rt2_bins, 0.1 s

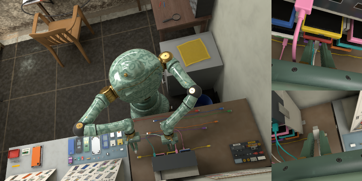R 485 -267 216, 60 -22 -77, -35 -94 0, 14. L 601 -52 102, 60 -24 -76, -36 -93 1, 19. Base. Camera 727 -106 1577, -41 3 -91, 48 86 -18

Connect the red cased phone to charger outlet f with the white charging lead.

0 128 128 128 128 128 128 255 125 129 141 128 128 128 211 128 128 128
